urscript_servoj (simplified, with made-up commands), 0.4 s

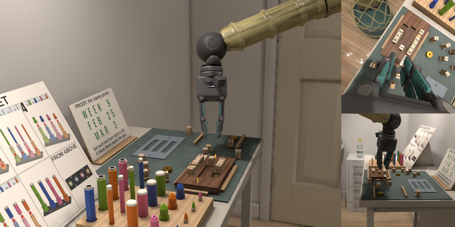R joints 108 23 64 98 -52 -67 -86, 675 60 875, -30 20 -93, 56 83 -1, 24. Torso joints 560. Camera -220 688 1236, 84 -47 -27, -50 -87 -3
servoj([1.8879, 0.4009, 1.1186, 1.7031, -0.9140, -1.1745, -1.4962])
rq_move(201)
set_torso([0.560])

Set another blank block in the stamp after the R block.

servoj([1.7520, 0.3922, 1.1777, 1.4459, -0.7793, -1.3917, -1.8365])
